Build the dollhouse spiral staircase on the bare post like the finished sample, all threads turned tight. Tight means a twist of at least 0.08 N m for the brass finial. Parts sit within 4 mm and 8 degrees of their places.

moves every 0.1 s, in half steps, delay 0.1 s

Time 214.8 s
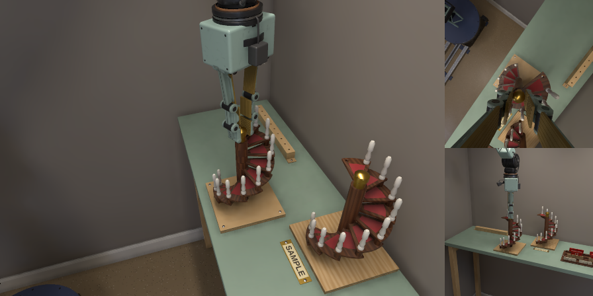C539 R504602392500600500579500562027e415442376

R500500500500584500500
R500500502500582500500
R500500500500582500500
R500500500500582500500
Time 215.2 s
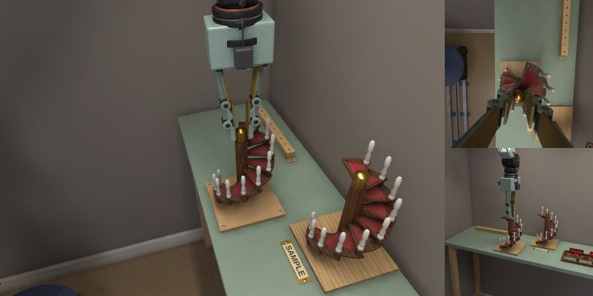C539 R504602392500600500600500506027e415442376

R500500500500582500500
R500498500500582500500
R500498500500582500500
R500498500500582500500
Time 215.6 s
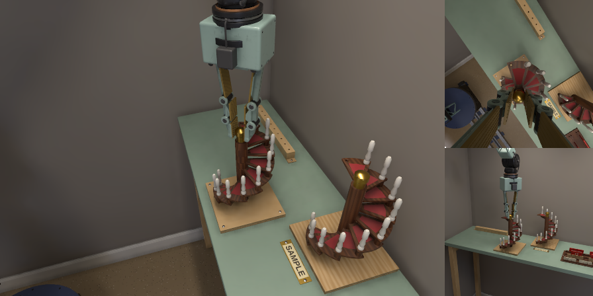C539 R504602392500600500585500448027e415442376

R500498502500582500500
R500498502500582500500
R500498500500582500500
R500498500500582500500
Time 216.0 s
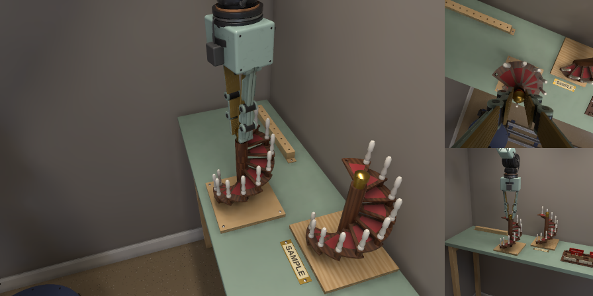C539 R504602392500600500541500409027e415442376

R500498500498582500500
R500498502498582500500
R500498502500582500500
R500498502500582500500
